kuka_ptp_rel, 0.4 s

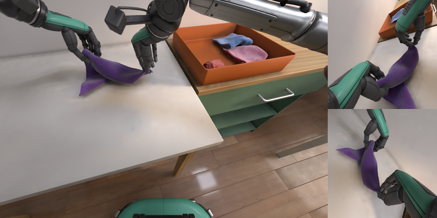R joints 116 26 -82 99 71 -69 39, 584 59 858, 3 1 -100, 79 61 3, 0, tips 15 39 124, 17 56 125, 4 52 126, -13 48 122, -27 50 109. L joints -40 115 72 101 103 -57 0, 614 239 875, 1 -2 -100, -83 56 -2, 18, tips 15 -29 124, 21 -63 126, 4 -62 125, -13 -58 121, -28 -59 109. Torso joints 81. Base. Head 0 32. Camera 245 0 1087, 59 0 -80, 0 -100 0

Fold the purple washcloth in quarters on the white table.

L: PTP_REL {A1 2.97, A2 -1.11, A3 -3.98, A4 7.22, A5 -12.85, A6 0.35, A7 22.09}
L: GRIP(16.9)
